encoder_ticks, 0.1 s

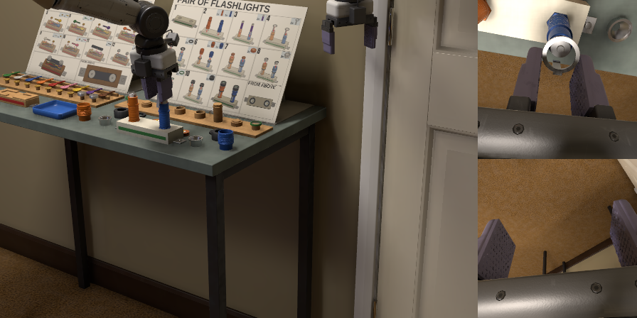R joints -48 3 0 132 0 -84 0, 103 -250 207, 0 -3 -100, 4 -100 3, 94. L joints 7 46 -78 111 13 -60 24, 183 185 115, 9 -11 -99, -79 -62 0, 30. Torso joints 761. Base. Camera -1505 541 609, 89 -29 -36, -31 -95 -1
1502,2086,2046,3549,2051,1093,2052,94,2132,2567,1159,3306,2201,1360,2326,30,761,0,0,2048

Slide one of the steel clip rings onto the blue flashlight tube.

1501,2086,2046,3550,2051,1093,2052,94,2125,2562,1161,3296,2186,1367,2334,0,761,0,0,2048
